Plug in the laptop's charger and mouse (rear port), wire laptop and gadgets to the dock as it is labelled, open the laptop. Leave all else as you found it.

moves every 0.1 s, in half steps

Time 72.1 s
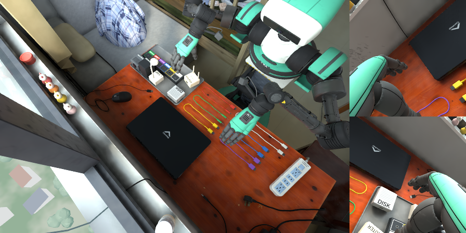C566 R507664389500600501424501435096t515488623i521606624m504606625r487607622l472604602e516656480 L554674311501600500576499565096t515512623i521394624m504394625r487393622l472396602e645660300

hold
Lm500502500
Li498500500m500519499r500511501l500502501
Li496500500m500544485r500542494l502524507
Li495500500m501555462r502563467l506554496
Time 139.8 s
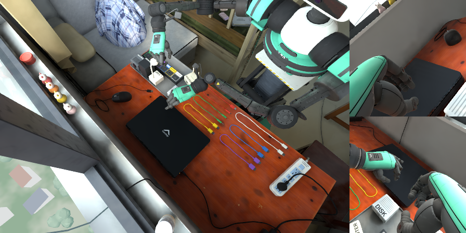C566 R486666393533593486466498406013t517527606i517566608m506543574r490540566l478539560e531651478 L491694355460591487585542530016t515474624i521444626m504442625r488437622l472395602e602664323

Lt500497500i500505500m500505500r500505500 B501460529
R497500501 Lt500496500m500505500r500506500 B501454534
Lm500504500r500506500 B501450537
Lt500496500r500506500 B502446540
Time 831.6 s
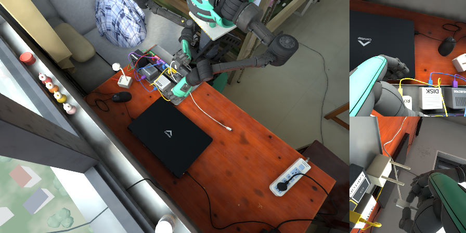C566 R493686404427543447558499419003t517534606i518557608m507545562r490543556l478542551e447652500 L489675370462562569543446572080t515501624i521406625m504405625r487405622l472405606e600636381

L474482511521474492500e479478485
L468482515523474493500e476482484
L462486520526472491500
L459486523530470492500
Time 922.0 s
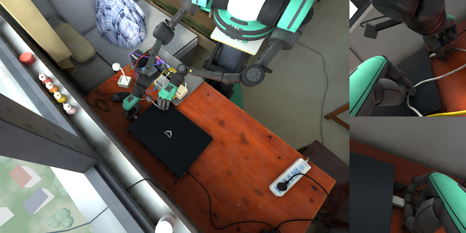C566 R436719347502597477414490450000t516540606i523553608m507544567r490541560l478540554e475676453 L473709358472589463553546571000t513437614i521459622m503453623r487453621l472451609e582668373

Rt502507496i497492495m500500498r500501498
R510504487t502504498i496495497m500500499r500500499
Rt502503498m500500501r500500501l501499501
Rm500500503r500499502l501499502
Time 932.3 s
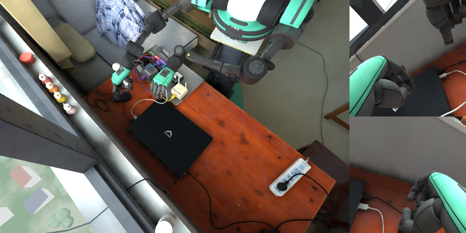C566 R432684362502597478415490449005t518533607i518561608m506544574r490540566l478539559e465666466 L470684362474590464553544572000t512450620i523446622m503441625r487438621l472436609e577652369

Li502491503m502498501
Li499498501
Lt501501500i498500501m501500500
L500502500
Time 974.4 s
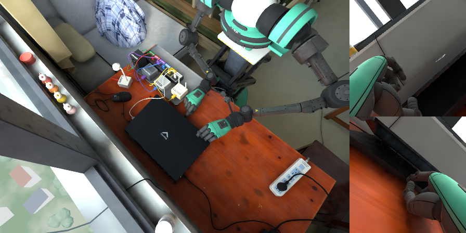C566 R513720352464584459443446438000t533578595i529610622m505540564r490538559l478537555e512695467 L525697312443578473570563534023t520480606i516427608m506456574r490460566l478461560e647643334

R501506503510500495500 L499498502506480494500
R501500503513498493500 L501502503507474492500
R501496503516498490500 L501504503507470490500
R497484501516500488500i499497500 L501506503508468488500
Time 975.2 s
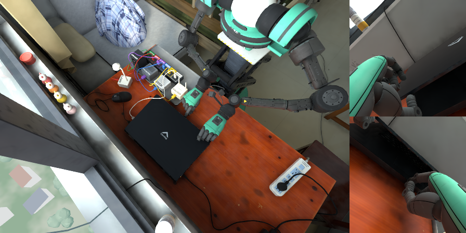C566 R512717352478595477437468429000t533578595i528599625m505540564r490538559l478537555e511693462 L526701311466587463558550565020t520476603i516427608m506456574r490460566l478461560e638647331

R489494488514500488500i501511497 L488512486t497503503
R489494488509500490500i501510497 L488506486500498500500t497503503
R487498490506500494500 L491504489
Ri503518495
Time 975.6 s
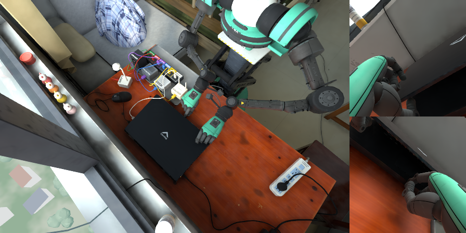C566 R512716351483597483436476427000t533578595i526595625m505540564r490538559l478537555e511692458 L524702309467587463557550565023t517480607i516427608m506456574r490460566l478461560e635648331

Ri503520494
Ri503523493
Ri504524492
Ri504526491
Ri504527490
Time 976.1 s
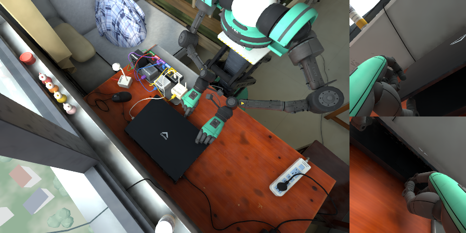C566 R512716351484597483436476427000t533578595i527597625m505540564r490538559l478537555e511692458 L524702309467587463557550565023t517480607i516427608m506456574r490460566l478461560e635649330

L497504497
Ri504526489
Ri503526488
Ri503526488 L498502499
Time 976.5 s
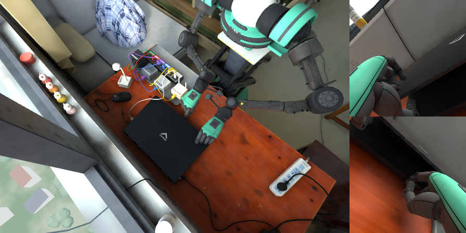C566 R512717351484597484436477426000t533578595i528603624m505540564r490538559l478537555e511692458 L523702308467587463557550565023t517480607i516427608m506456574r490460566l478461560e634649330

Ri503524489
Ri503524489
R494498494i503524488
R494506494497502501500i503524487
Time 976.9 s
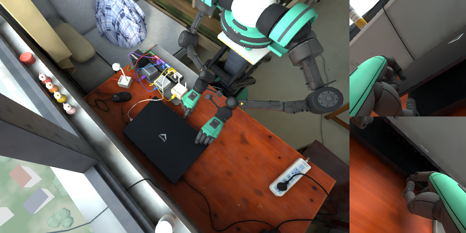C566 R512717351484598484436478426000t533578595i529609622m505540564r490538559l478537555e511692458 L523702308467587463557550565023t517480607i516427608m506456574r490460566l478461560e634649330

R494516494i503523487
R493524496
R490530497
R491528495i503517489
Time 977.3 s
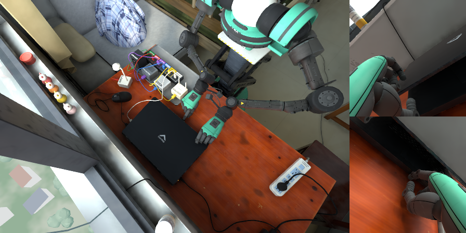C566 R512721351483597482436476427000t533578595i529618618m505540564r490538559l478537555e512693459 L524702309467587463557550565023t517480607i516427608m506456574r490460566l478461560e634649330

R489524495i502513492
R489524495i502510494
R489522495i502507496
R489522496t499499500i502505497
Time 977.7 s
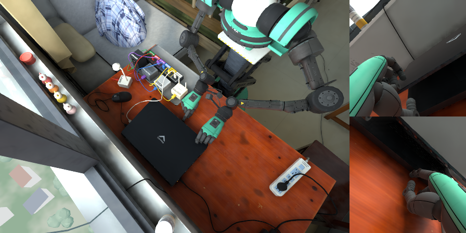C566 R512722351483597480436474427000t533580593i530622615m505540564r490538559l478537555e512693460 L524702309467587463557550565023t517480607i516427608m506456574r490460566l478461560e634649330

R490522497i502504498
Rt499498502i502502499
Rt499497503i502501500
Rt500496504i501496502
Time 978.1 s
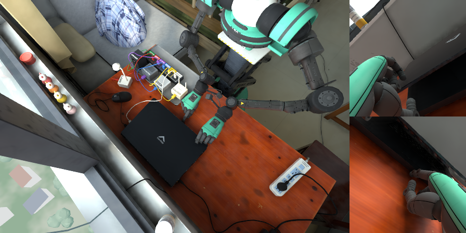C566 R512722351483597480436474427000t533580592i530624615m505540564r490538559l478537555e512693460 L524702309467587463557550565023t517480607i516427608m506456574r490460566l478461560e634649330

Rt500496505i501494503
Ri501496502
R494520500t500496505i500491505
R498512506i499490505
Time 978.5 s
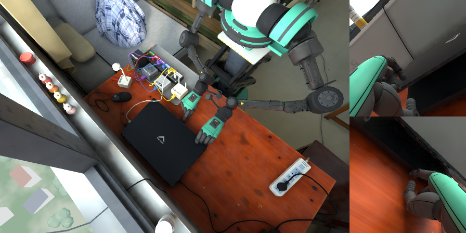C566 R512722350483597480436474428000t533579593i531622615m505540564r490538559l478537555e512693460 L523702309467587463557550565023t517480607i516427608m506456574r490460566l478461560e634649330

R501502509t499496505i499488506
R505492510i498487506
R507482511i498486506
R508476509t500501499i498488505
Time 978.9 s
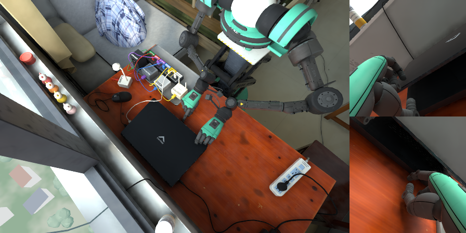C566 R512719352484597483436476427000t532575598i530611621m505540564r490538559l478537555e512693460 L523703308467587463557550565023t517480607i516427608m506456574r490460566l478461560e634649330

R503474503t501502497i499492503
R500474500i499498501
R500478500t500502498i500502499
Rt500501499i500503499
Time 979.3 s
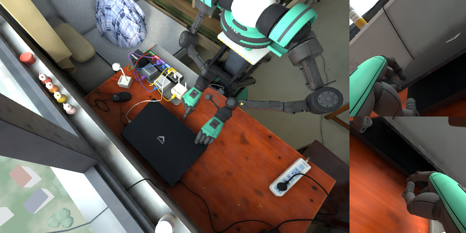C566 R513714353484597484436477427000t533578595i529608622m505540564r490538559l478537555e512693459 L523703308467587463557550565023t517480607i516427608m506456574r490460566l478461560e634649330

hold
hold
R497496491497502501500 L495500494500502500500
R493492483495504503500 L490498486500504500500
R486488477494504505500 L485496481500506500500
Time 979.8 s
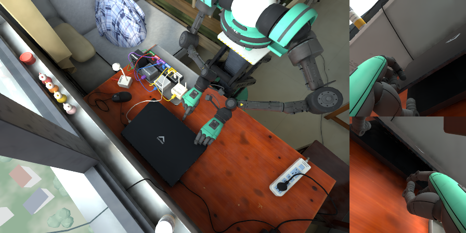C566 R512713351483597482435475428000t533578594i529609621m505540564r490538559l478537555e512692457 L522702307467587463558550564023t517480607i516427608m506456574r490460566l478461560e634649330

R481490473494504505500 L482496476500506500500e489492496
R477494472 L480500477
R475500473 L480502477
R479504479 L483506482
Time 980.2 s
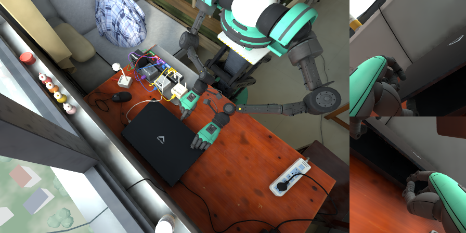C566 R507712345480596480434472430000t533578594i529609621m505540564r490538559l478537555e512690453 L518702302466587464560550563023t517480607i516427608m506456574r490460566l478461560e631648330

R486506485 L487502488
L494500494
hold
hold
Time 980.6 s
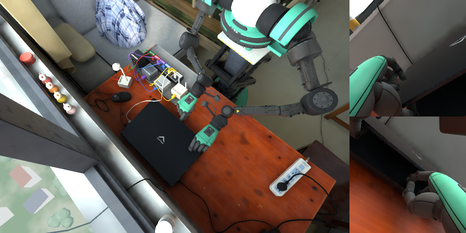C566 R506713343481596480434472430000t533578594i529609621m505540564r490538559l478537555e512689452 L516703300466587464560550563023t517480607i516427608m506456574r490460566l478461560e629649329

hold
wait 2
R500500500 L501500503
L503498503
hold
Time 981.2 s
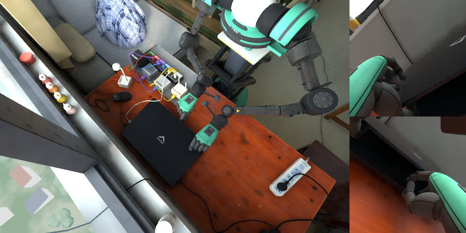C566 R506713343480596480434472430000t533578594i529609621m505540564r490538559l478537555e512690452 L517703300466587464560550563023t517480607i516427608m506456574r490460566l478461560e630649329

hold
hold
R500506500
R500516500
R499524502
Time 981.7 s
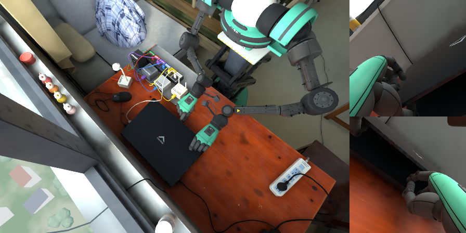C566 R506715343481596480434472430000t533578594i529609621m505540564r490538559l478537555e512690452 L517703300466587464560550563023t517480607i516427608m506456574r490460566l478461560e630649329

R499526502
R499530502
R499530502
R496528501i500497502
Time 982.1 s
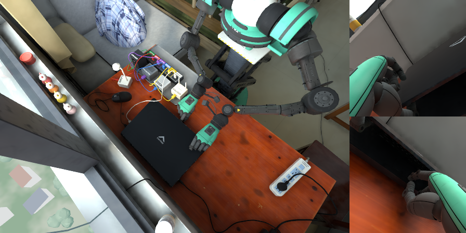C566 R506717343479595477435469431000t533578594i529615619m505540564r490538559l478537555e513691454 L517702301465587464560550563023t517480607i516427608m506456574r490460566l478461560e630649330

R494528498i501496502
R494528498i500492504
Ri501493503
Ri501492503
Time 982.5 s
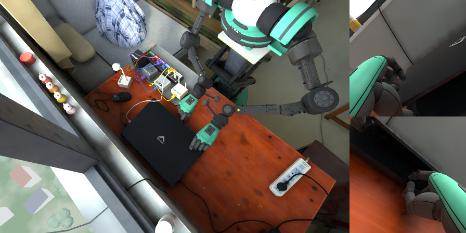C566 R506718343478594475435467431000t533578594i528617618m505540564r490538559l478537555e513691455 L517702301465587464560550563023t517480607i516427608m506456574r490460566l478461560e630649329

Ri501491504
Ri501490504
Ri502490504
Ri502488505
R496524501
R499524504i501487505 L499502497
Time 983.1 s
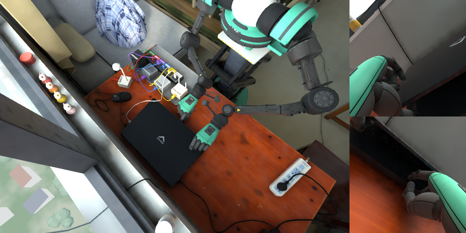C566 R506718343478594475435467432000t533578594i529616619m505540564r490538559l478537555e513691455 L517702301465587464560550563023t517480607i516427608m506456574r490460566l478461560e630649329

R504524508i501485505
R507524511i500484506 L500502500
R511522512i500480507 L501502503
R514520515i499478508 L503502503
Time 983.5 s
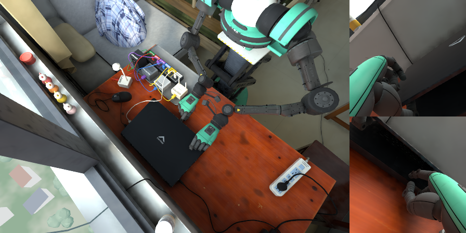C566 R507718344478595476434468432000t533578594i530620617m505540564r490538559l478537555e514692456 L517702301465587464560550563023t517480607i516427608m506456574r490460566l478461560e630649329

R516520517 L505500504
R516518517i498475509 L507500504
R512518514i498474509
Ri498473510
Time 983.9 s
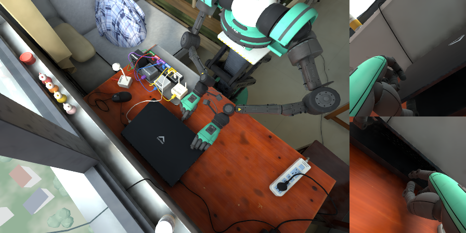C566 R509718346479595477434468432000t533578594i531620617m505540564r490538559l478537555e514693457 L518703302466587464560550563023t517480607i516427608m506456574r490460566l478461560e631648330

Ri497471510
Ri497470510
L500500500
R503522505i496469509
R498522499i496468509 L497498497
R495524496i496467509 L494498494
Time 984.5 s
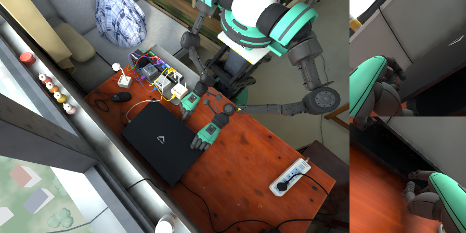C566 R509718346479595476435468432000t533578594i530617618m505540564r490538559l478537555e514693457 L518702302466587464560550563023t517480607i516427608m506456574r490460566l478461560e631648330

R492526493i496467508 L492496493
R488530492i497466507 L492492491
R487534494i497466506 L492486491
R489536496 L491480489497500501500t500499499
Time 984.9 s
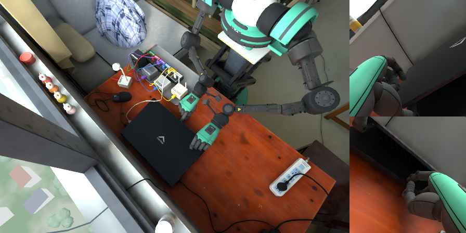C566 R507716344478594474435466432000t533578594i528608622m505540564r490538559l478537555e514692456 L517701301466587464560550563025t517482608i516427608m506456574r490460566l478461560e630648330

Ri497470504 L491472489497500503500
Ri498473504 L489462488494500505500t499496497
Ri498475504 L486454485494500506500t499494496
Ri498476504 L484450483493500508500
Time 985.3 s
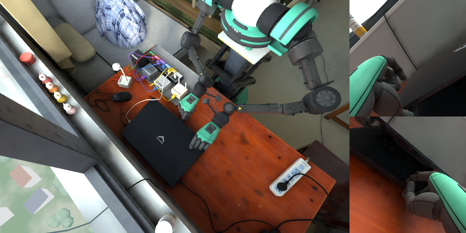C566 R507716343477594473435465432000t533578594i528605622m505540564r490538559l478537555e514692456 L516696300463584461558554561027t517484609i516427608m506456574r490460566l478461560e631648329

Ri498477504 L481444480493500508500t499492495
Ri498477504 L479442479491500510500t499492495e495484494
Ri498478504 L476440476491500510500t499492495
L475444473491500510500
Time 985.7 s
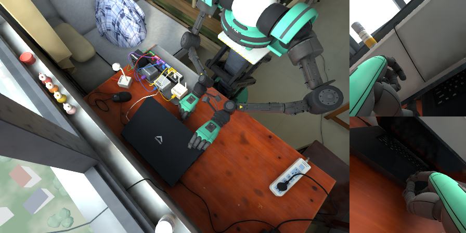C566 R507716343477594473435465432000t533578594i528606622m505540564r490538559l478537555e514693455 L514686297458579456555561557024t517480606i516427608m506456574r490460566l478461560e630646329

Ri499479505 L473444473491500510500t499494496
L475452473491498510500
Ri499480505 L477456474493498508500
Ri499480504 L479466479494500506500
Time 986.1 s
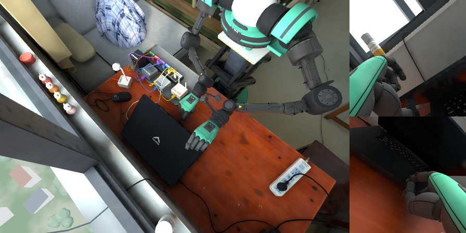C566 R507716343477594473435465432000t533578594i528606623m505540564r490538559l478537555e514692455 L510678294453574451551568553022t517478605i516427608m506456574r490460566l478461560e628645328

L483474482t499496498
L488480486497500503500
Ri499481504 Lt500497498
Ri499482504 Lt499497498
